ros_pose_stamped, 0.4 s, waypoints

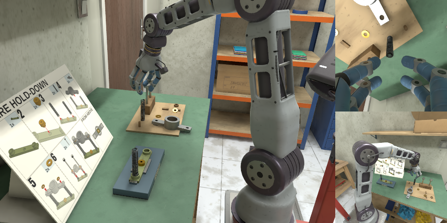R 759 -318 152, 26 -18 -95, 57 82 0, 32, tips 18 -24 147, 18 24 146, -18 23 147, -18 -24 147. Base. Camera 491 690 533, 15 -90 -42, -98 -18 3
pose: {position: {x: 0.7589, y: -0.3181, z: 0.1520}, orientation: {x: 0.296, y: 0.942, z: -0.047, w: 0.152}}
gripper: {position: 0.0321}
thumb: {thumb_x: 0.0181, thumb_y: -0.0237, thumb_z: 0.1468}
index: {index_x: 0.0184, index_y: 0.0243, index_z: 0.1464}
middle: {middle_x: -0.0184, middle_y: 0.0234, middle_z: 0.1468}
ring: {ring_x: -0.0184, ring_y: -0.0241, ring_z: 0.1466}
base: {forward: 0.0000, left: 0.0000, turn_left: 0.000}

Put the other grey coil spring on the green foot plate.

pose: {position: {x: 0.7744, y: -0.3324, z: 0.0921}, orientation: {x: 0.301, y: 0.940, z: -0.050, w: 0.154}}
thumb: {thumb_x: 0.0181, thumb_y: -0.0238, thumb_z: 0.1468}
index: {index_x: 0.0184, index_y: 0.0244, index_z: 0.1463}
middle: {middle_x: -0.0184, middle_y: 0.0237, middle_z: 0.1469}
ring: {ring_x: -0.0184, ring_y: -0.0243, ring_z: 0.1466}
